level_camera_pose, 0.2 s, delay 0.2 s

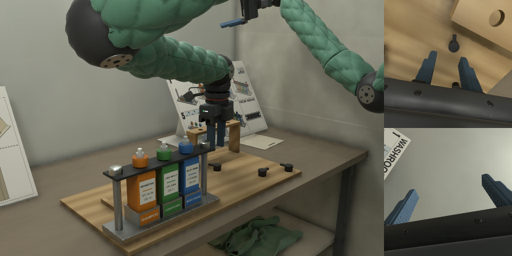R 101 -22 1395, -96 25 -9, -19 -88 -43, 110. L 69 349 1047, 0 100 -1, 58 1 82, 39. Base. Camera 444, 0 28 96, 100 0 0
R525494599404525491481412457110 L517587512500600499558501582039 B500500500

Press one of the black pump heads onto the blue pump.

R525494598 L519597515500600500557500582039
